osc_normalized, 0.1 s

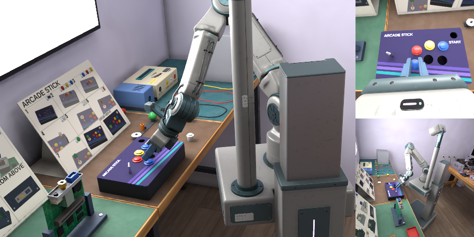R 153 433 88, 23 58 -78, 93 -37 0, 18. Base. Camera -1238 284 867, 90 3 -43, -1 -100 -9

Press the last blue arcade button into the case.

[0.000, 0.000, 0.000, 0.000, 0.000, 0.000, 0.77, 0.000, 0.000, 0.000]
